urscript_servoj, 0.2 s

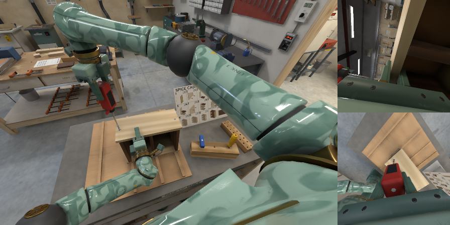R joints 97 3 -83 53 134 -123 47, 538 -29 1343, -1 1 -100, 72 -69 -1, 42. L joints 46 -4 -104 66 -20 -89 51, 493 -99 1114, 98 -19 0, 0 0 -100, 16. Torso joints 587. Base. Head -30 45. Camera 86 -41 1627, 61 -35 -71, -50 -87 0
servoj([1.6851, 0.0573, -1.4522, 0.9257, 2.3406, -2.1519, 0.8154]) # right
rq_move(158) # right
servoj([0.8085, -0.0650, -1.8180, 1.1543, -0.3529, -1.5543, 0.8826]) # left
rq_move(219) # left
set_torso([0.587])
set_base([0.000, 0.000, 0.0000])
set_head([-0.5247, 0.7857])

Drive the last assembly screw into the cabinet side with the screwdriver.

servoj([1.6739, 0.0576, -1.4520, 0.9270, 2.3255, -2.1411, 0.8090]) # right
rq_move(252) # right
servoj([0.8098, -0.0662, -1.8162, 1.1524, -0.3559, -1.5543, 0.8870]) # left
rq_move(253) # left
set_base([0.000, 0.000, 0.0003])
set_head([-0.5219, 0.7853])
